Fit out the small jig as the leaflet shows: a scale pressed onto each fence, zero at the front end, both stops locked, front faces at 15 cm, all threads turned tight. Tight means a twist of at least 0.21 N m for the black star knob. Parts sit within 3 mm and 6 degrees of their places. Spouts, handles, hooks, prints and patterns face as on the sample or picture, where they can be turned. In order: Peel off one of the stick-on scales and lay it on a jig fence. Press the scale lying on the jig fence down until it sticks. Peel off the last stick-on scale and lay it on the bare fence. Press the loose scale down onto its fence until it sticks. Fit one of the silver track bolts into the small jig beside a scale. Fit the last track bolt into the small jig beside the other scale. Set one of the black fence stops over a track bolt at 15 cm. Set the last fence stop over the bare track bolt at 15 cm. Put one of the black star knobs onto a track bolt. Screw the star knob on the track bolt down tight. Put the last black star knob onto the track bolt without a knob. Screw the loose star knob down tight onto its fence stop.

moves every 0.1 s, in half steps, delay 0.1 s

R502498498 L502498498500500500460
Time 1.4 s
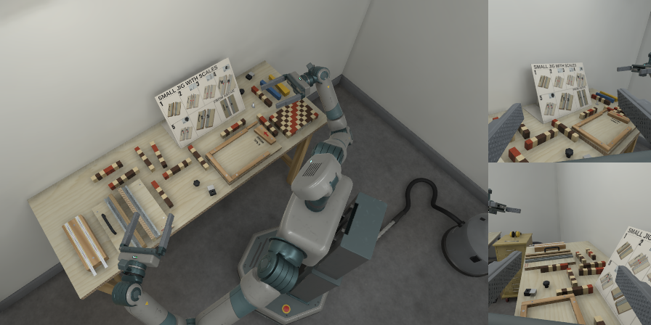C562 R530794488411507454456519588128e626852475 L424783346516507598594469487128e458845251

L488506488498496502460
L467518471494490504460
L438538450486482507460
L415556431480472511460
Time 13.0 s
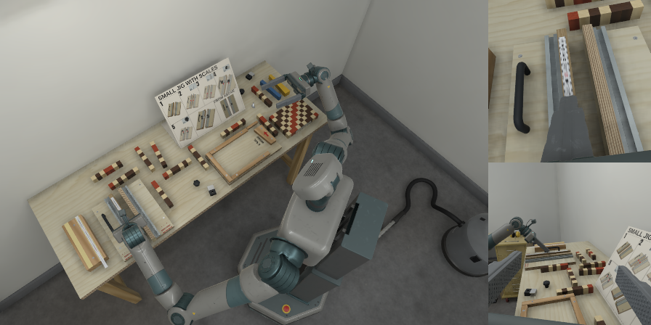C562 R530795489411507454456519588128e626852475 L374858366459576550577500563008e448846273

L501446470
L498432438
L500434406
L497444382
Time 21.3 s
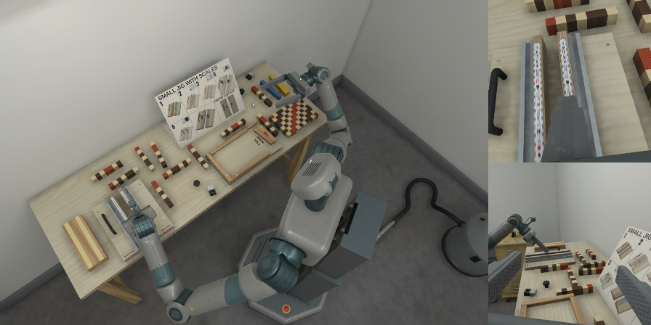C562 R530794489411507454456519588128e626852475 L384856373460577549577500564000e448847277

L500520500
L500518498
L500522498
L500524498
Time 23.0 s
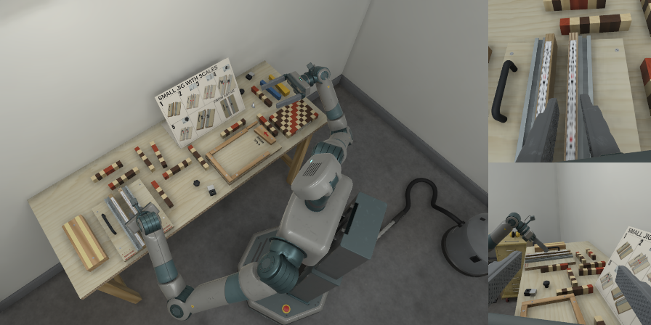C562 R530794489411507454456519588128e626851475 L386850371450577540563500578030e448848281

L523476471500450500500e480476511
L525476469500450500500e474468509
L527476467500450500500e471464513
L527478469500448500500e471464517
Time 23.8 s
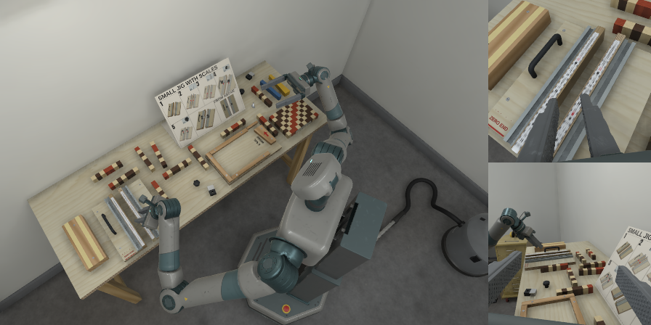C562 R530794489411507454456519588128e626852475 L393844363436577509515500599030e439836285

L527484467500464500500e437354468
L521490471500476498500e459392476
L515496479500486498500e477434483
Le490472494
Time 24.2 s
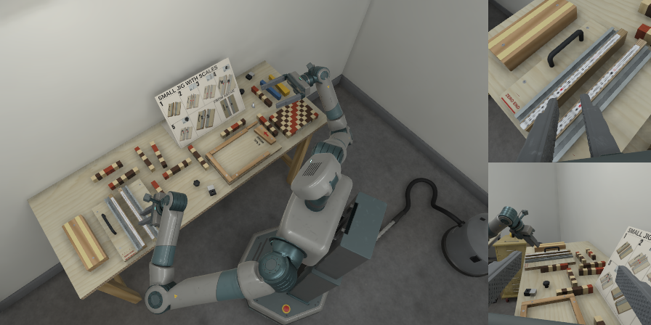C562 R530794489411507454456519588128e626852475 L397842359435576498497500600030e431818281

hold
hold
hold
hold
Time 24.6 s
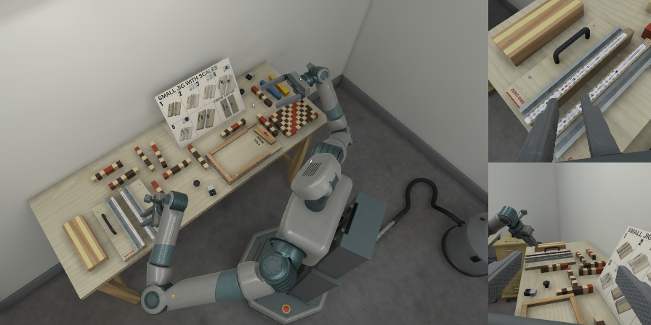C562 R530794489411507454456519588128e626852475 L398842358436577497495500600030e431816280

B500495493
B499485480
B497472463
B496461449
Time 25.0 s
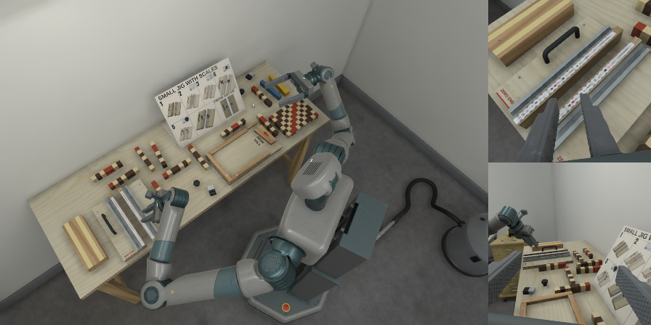C562 R539794494409508459461518590128e636852476 L400842371436577501501499600030e431816292

B494452437
B493447430
B492444426
B493444425
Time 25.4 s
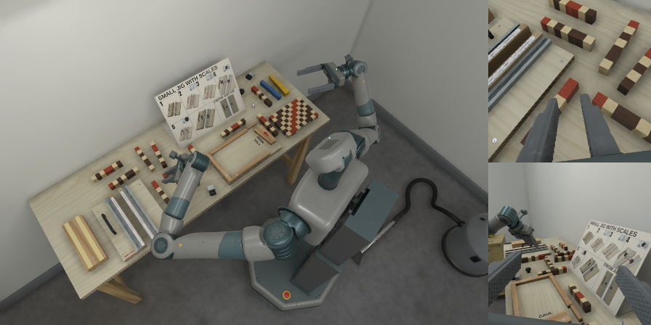C562 R582795516403507477479519596128e672852479 L422842422437577512520500598030e436816338

B493447428
B494453436
B495461447
B497471460
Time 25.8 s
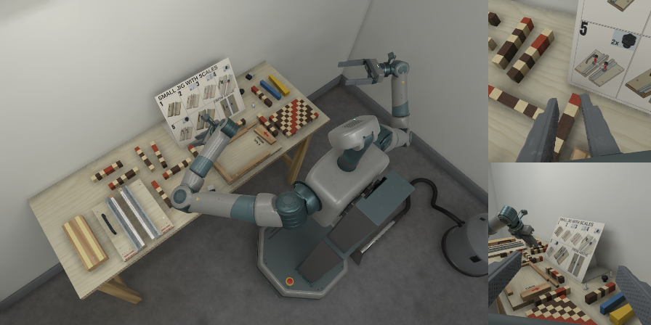C562 R626795528400507495497519598128e707852475 L451841465440577524537501593030e448816380

L494500494 B498483476
hold
B500499498
B501499498
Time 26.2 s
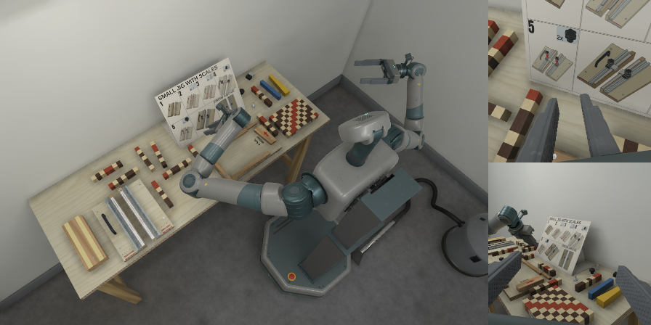C562 R635794529400507500501519598128e715852473 L458842473441577526541500591030e452816388

B500497496
B500496496
B500495494
B500494493
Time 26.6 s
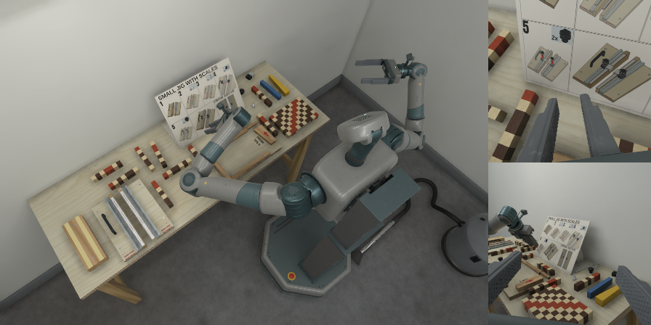C562 R639794530400507501502519598128e717852472 L461841476442577527543500590030e454816392

B499494492
B499493491
B499492490
B500491488
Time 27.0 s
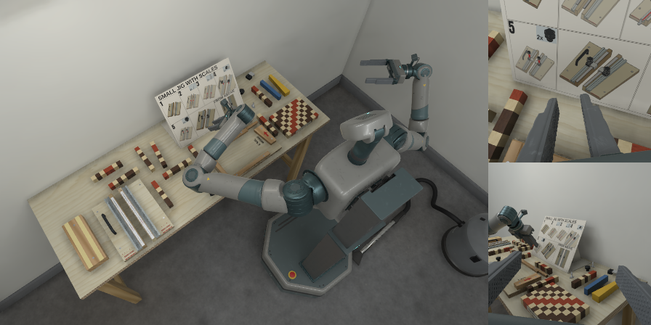C562 R645794530400507504505519598128e722852471 L465842481443577529545500589030e456816397

B500491488
B499490487
B499490487
B499489485
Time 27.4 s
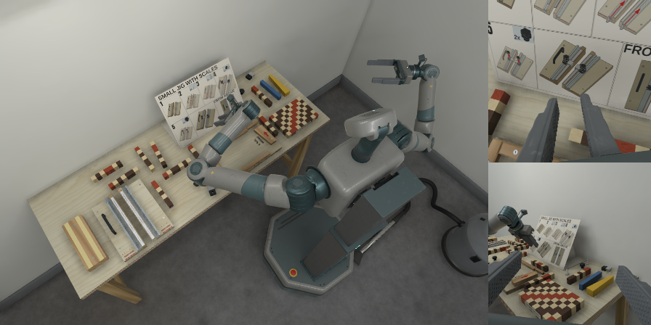C562 R653794531401507507508519598128e729852469 L473842489444577531548500588030e461816405

B499489485
B499489485
B499489485
B499489485
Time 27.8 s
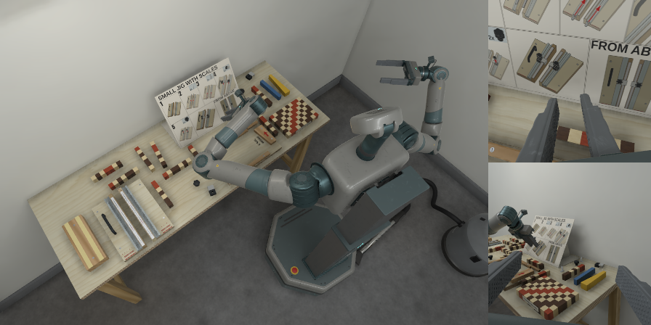C562 R664794531401507511513519597128e736852466 L481842497445577533552500586030e466816414

B499488485
B500489485
B499489485
B499489486
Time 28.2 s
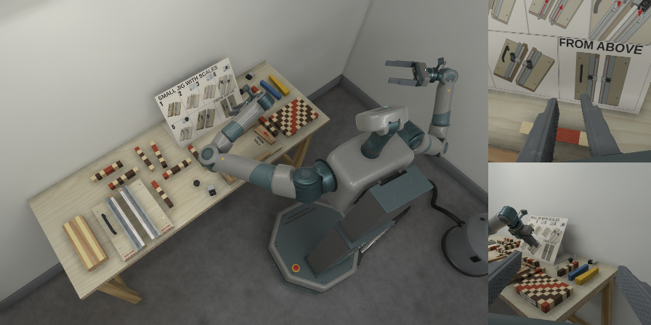C562 R674795531401507516517519597128e744852463 L490842505446577536555500583030e471816422

B499489486
B500490487
B499491487
B499491488
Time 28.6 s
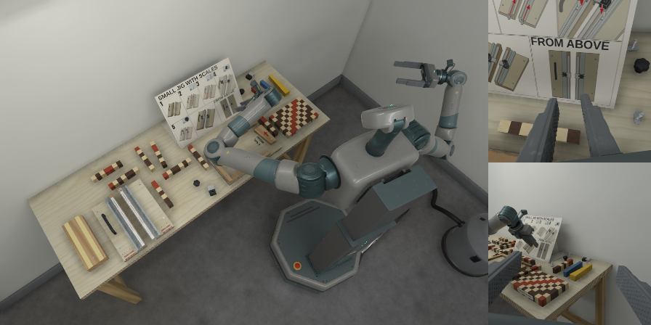C562 R683794531402507519520519596128e750852460 L499842512448577538559500581030e476816430

B499492489
B500493490
B500494491
B500494492
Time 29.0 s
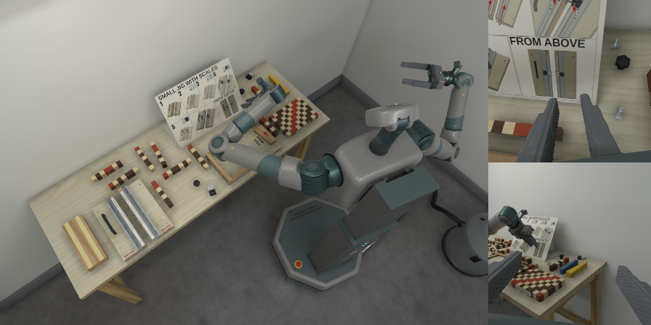C562 R691794530403507522523519595128e755852457 L505842516449577539561500579030e480816435

B499495494
B499496495
B500497496
hold
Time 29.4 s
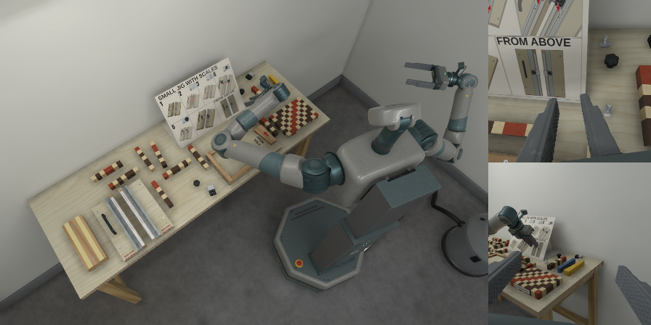C562 R694794530403507524525519595128e758852456 L509841519450577540562500578030e483816438

hold
hold
hold
hold
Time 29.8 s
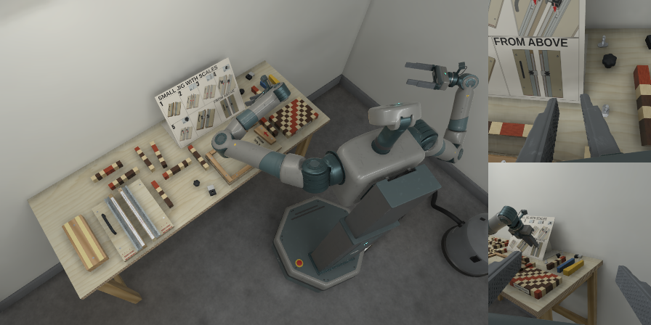C562 R694794530403507524525519595128e758852456 L509842519450577540562500578030e483816438

hold
hold
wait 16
L516506505500506500500e500490506
L534514511500514500500e496478508
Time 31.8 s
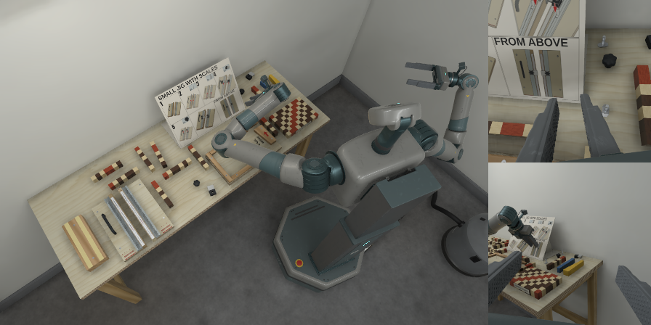C562 R694794530403507524525519595128e758852456 L509842519450577540563500578030e483816439

L557528524500526500500e494466512
L571538533500536500500e493460514
L563544534500536498500e492462508
L545540530500532498500e494476502
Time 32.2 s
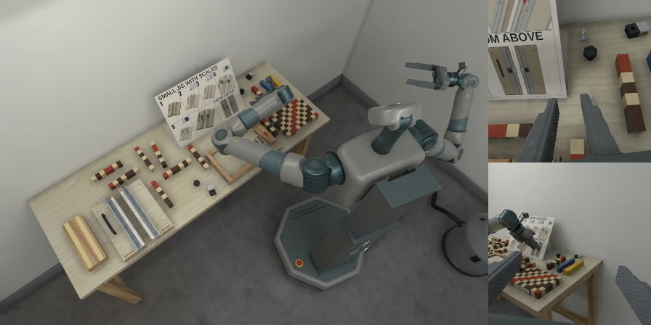C562 R695794530403507524525519595128e758852456 L519847524456576547574501568030e482811441

L525528521e494488498
L512516510500512498500
hold
hold
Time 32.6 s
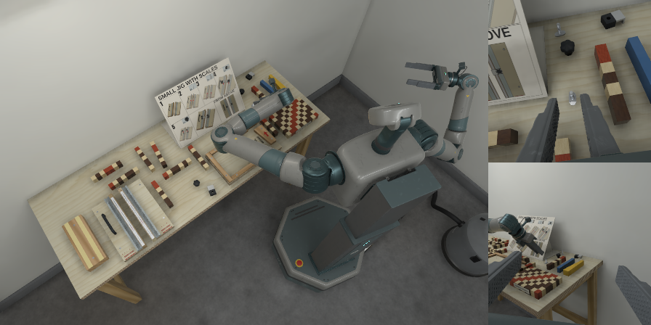C562 R694794530403507524525519595128e758852456 L522851527461577551579500561030e482809441

hold
hold
L492514508
L483532519
L475548529
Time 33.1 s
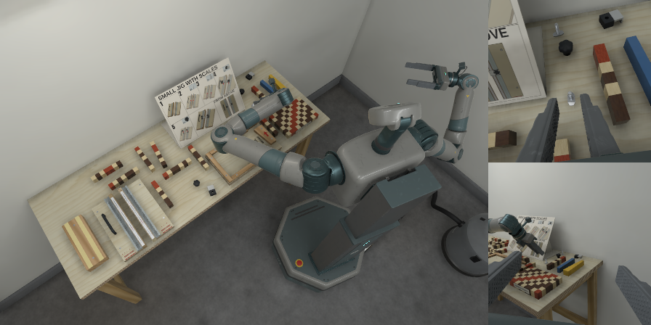C562 R694794530403507524525519595128e758852456 L521852528461577551580500561030e482810440

L471554533502500500500
L475548529
L479538525
L481532519
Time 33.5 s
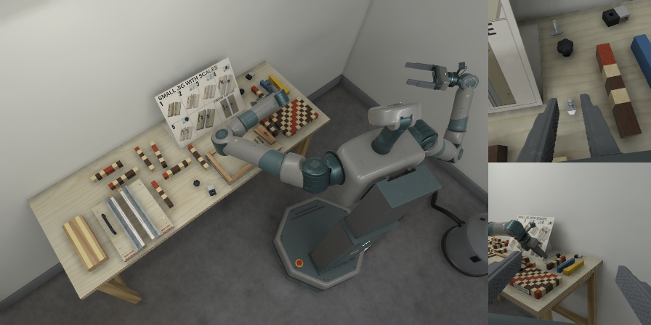C562 R694794530403507524525519595128e758852456 L517860533461577551580500561030e482813439

L485528517
L488518512
L494510506
hold
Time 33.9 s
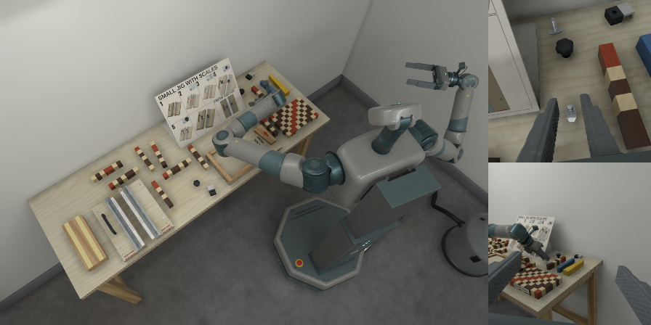C562 R694794530403507524525519595128e758852456 L515863535461576551580500561030e483815439

hold
hold
L498498498500500500470
hold
hold
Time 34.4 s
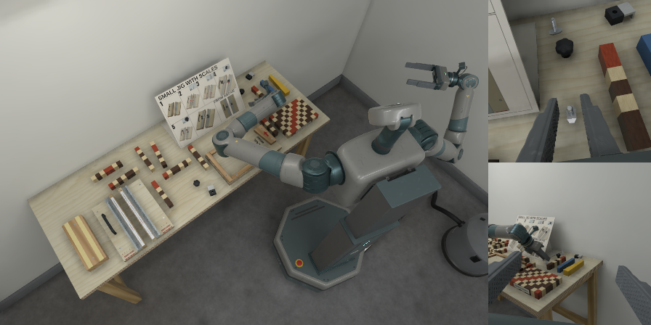C562 R694794530403507524525519595128e758852456 L515864535461576551580500561008e483815439

hold
L500494498
L500476498
L498454496
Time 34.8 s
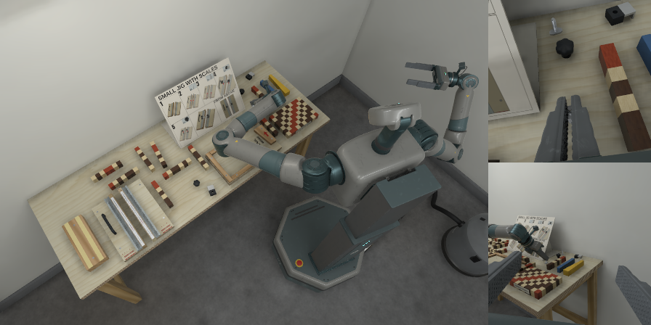C562 R694794530403507524525519595128e758852456 L515863535461577551580500561006e483815439

L488440490e486464497
L475436475
L454438448
L437442421
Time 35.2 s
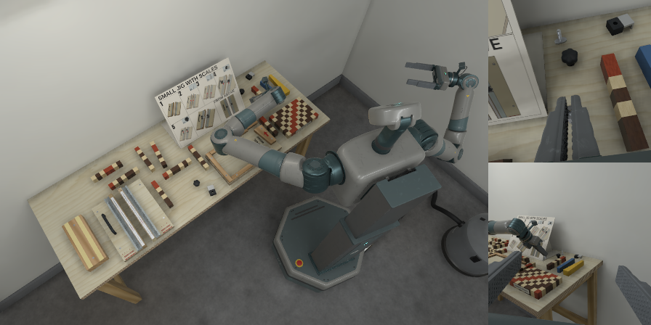C562 R695794530403507524525519595128e758852456 L513854533461576552580500560006e480810437

L424448397500498500500
L419454383
L417462375
L417468373500498500500e448460356
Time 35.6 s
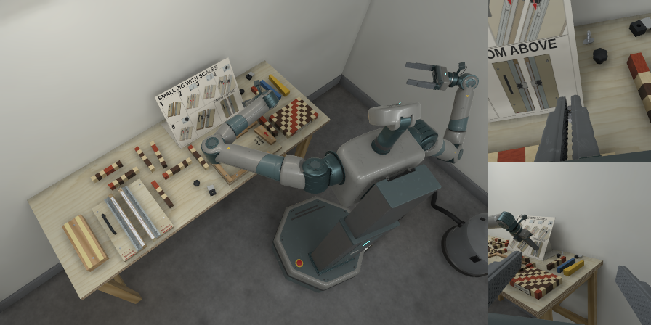C562 R694794530403507524525519595128e758852456 L501847517461576552579500561006e470805420

L419474369e456458348
L419476369500496500500e462456340
L421478367e472452335
L421482367
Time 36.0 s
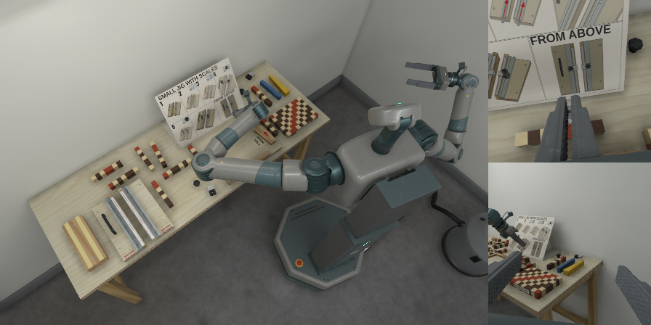C562 R694794530403507524525519595128e758852456 L489843498460576551579499562006e464798396

L423484365498498500500
L423486365498498500500
L423486365
L425488365500498500500
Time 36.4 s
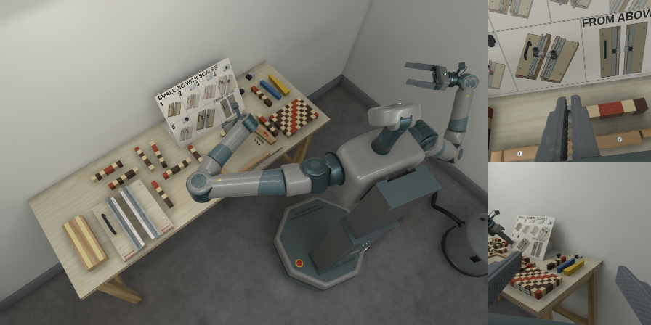C562 R694794530403507524525519595128e758852456 L477841478460576550578500563006e463790369

L425490365500498500500
L425490365
L425492365500498500500
L425492365500498500500e578428345
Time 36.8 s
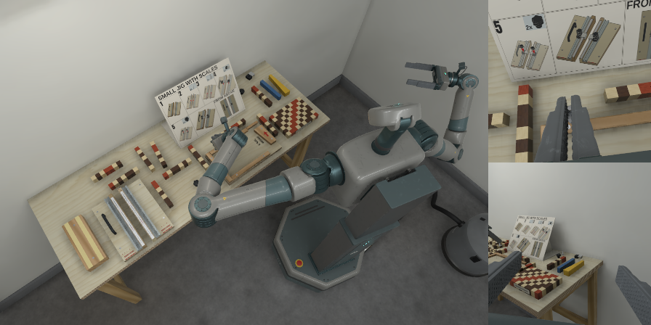C562 R694794530403507524525519595128e758852456 L465840458459576550577500563006e471779343

L425496363500496500500
L425496363
L427496363
L427498363500498500500
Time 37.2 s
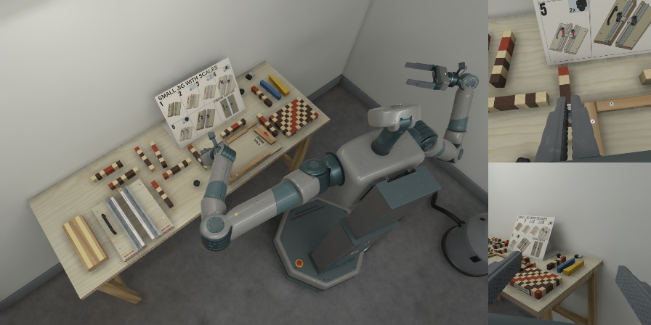C562 R694794530403507524525519595128e758852456 L454840438459576550577500564006e484768322

L427498363500498500500
L425500363
L425500363
L425502363500498500500
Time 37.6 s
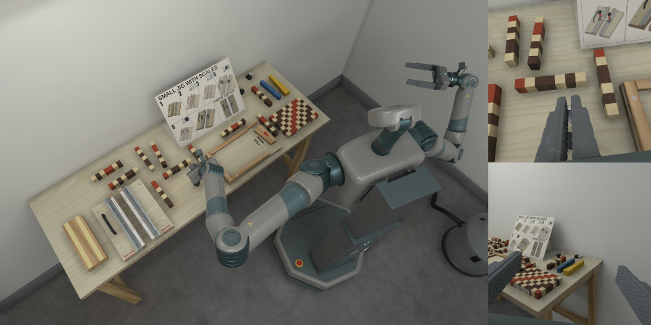C562 R694794530403507524525519595128e758852456 L443840418459577549576499565006e497758310

L427504363500496500500e559434470
L427504363e549440480
L425504363500496502500
L423506361
